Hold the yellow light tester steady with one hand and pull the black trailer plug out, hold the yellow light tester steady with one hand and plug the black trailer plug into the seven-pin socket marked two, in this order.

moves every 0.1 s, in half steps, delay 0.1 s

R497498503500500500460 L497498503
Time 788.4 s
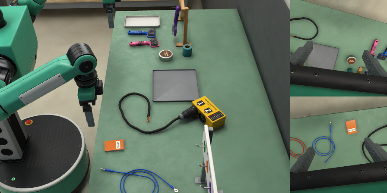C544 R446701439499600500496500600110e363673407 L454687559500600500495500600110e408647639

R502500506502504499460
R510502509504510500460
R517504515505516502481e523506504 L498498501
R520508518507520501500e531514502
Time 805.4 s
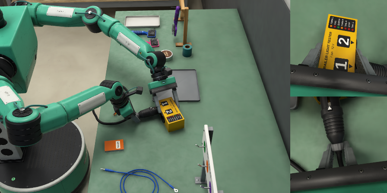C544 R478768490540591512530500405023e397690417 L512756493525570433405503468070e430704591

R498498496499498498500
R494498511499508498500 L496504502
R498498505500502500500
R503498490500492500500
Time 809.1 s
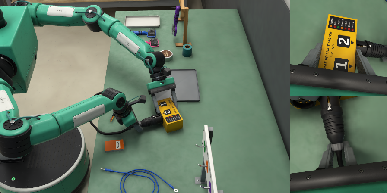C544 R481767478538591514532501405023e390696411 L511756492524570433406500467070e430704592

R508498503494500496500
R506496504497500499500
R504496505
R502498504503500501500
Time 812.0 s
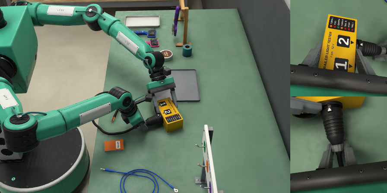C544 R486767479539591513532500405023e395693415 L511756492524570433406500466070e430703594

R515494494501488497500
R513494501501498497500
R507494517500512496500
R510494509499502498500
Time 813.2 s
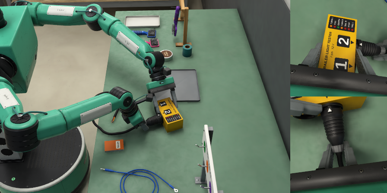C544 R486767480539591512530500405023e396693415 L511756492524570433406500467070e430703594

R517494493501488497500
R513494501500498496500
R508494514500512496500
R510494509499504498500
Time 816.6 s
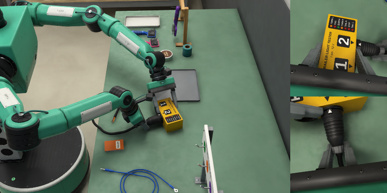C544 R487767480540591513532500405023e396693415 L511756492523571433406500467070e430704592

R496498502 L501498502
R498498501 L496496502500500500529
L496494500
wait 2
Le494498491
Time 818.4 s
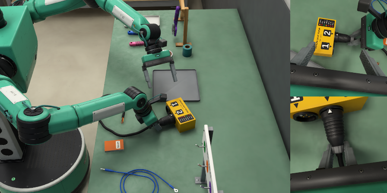C544 R504767478538591515536500407023e407694424 L506729503523571433406500467099e428681608

R575496489499490498500e548516543 L496498502
R571496488499488498500e546518544
R562496488501488497500e543522541
R550496490499490498500
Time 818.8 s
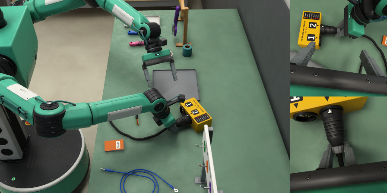C544 R522768475536591519545500411023e416698433 L506729504523571433406500467099e428681608

R535496495499492498500
R521496498
R508496499500498496500
hold
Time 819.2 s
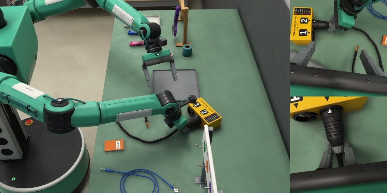C544 R527768474536591520549500413023e419700437 L506729504523571433406500467099e428681608

hold
hold
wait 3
L496500502
hold
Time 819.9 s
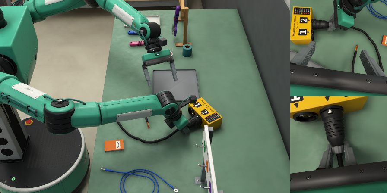C544 R527768474536591520549500413023e419700436 L506729503523571433406500467099e428681608

hold
hold
R498496501500500500538
hold
hold
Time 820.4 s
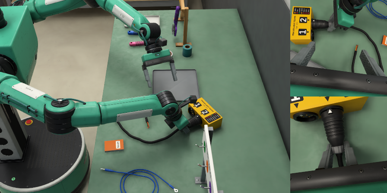C544 R527767474536591520549500413046e419700437 L506729503523571433406500467099e428681608

hold
hold
hold
R496492502
R493482499
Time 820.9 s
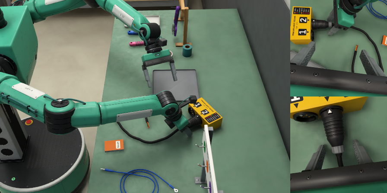C544 R527767474536591520549500413061e419700436 L506729503523571433406500467099e428681608

R487466495
R479446491
R475426491
R478412494
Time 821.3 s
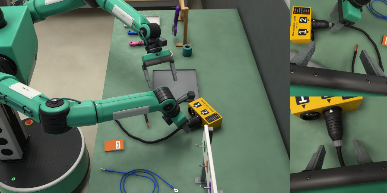C544 R523754472537591520549500413061e415695433 L506729503523571433406500467099e428681608

R483410494
R488418496
R491434499
R494456500
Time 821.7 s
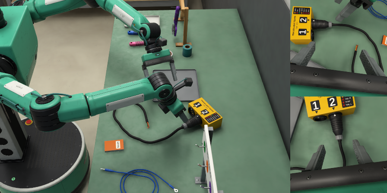C544 R521738471536591520549500413061e412689431 L506729503523571433406500467099e428681608

R496476500
R496488502
Re507496508
hold
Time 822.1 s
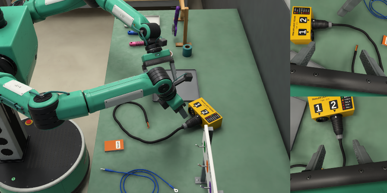C544 R521736471536591520549500413061e412687431 L506729503523571433406500467099e428681608

R498498501
hold
hold
hold
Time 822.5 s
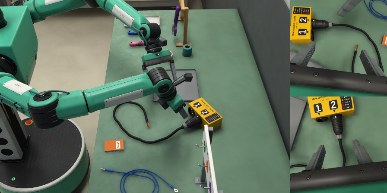C544 R521737470536591520549500413061e412687432 L506729503523571433406500467099e428681608

hold
hold
hold
hold
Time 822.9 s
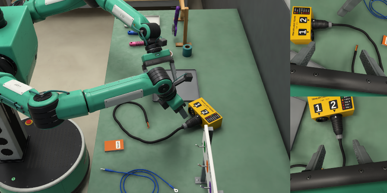C544 R521737470536591520549500413061e412687432 L506729503523571433406500467099e428681608

hold
hold
hold
hold
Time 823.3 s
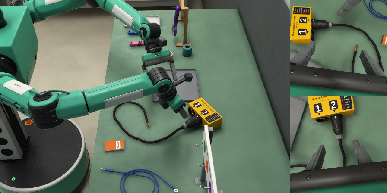C544 R521737470536591520549500413061e412687432 L506729503523571433406500467099e428681608

done
